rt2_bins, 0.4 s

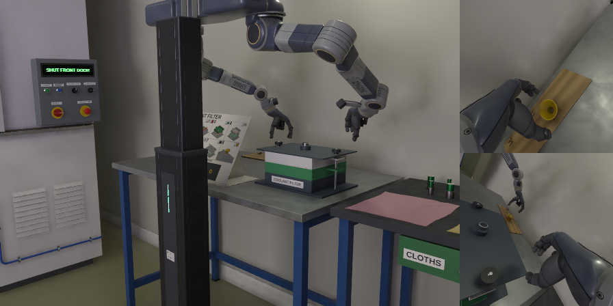R 408 -339 1071, 28 32 -91, 60 68 42, 45, tips 14 16 124, 24 77 125, 6 76 125, -10 40 66, -22 39 60. L 607 178 995, -5 1 -100, -94 33 5, 85, tips 15 3 124, 23 -97 125, 7 -96 125, -10 -40 66, -21 -39 59. Base. Camera -952 -1175 1270, 66 73 -17, 74 -67 -1

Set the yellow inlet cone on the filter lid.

0 128 128 128 128 128 128 134 128 128 128 128 128 128 128 128 128 128 128 128 128 128 128 137 128 111 127 122 122 31 128 128 128 128 128 128 128 128 128 128 128 128 128 128 128 128 128 128
